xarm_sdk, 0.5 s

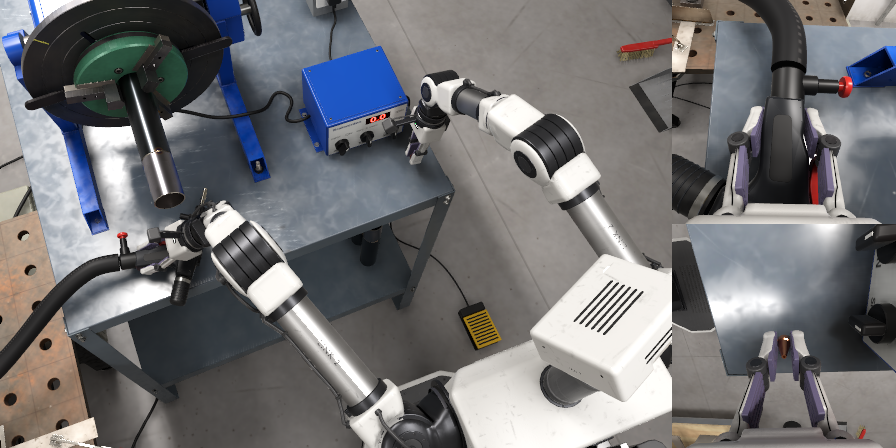R 660 -54 50, -9 19 -98, 100 -3 -9, 13. L 627 589 42, 14 81 -57, 99 -11 9, 40. Camera 15 404 1386, 37 -15 -92, -35 -94 1
right.set_servo_cartesian([660.4, -54.2, 50.2, -174.5, -10.5, 87.2])
right.set_gripper_position(114)
left.set_servo_cartesian([627.1, 589.2, 42.4, 171.3, -54.8, 90.8])
left.set_gripper_position(350)

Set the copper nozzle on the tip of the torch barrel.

right.set_servo_cartesian([656.8, -28.8, 111.9, -161.4, -25.7, 79.6])
right.set_gripper_position(1)
left.set_servo_cartesian([614.4, 562.7, 83.6, 137.1, -70.8, 118.1])
left.set_gripper_position(2)
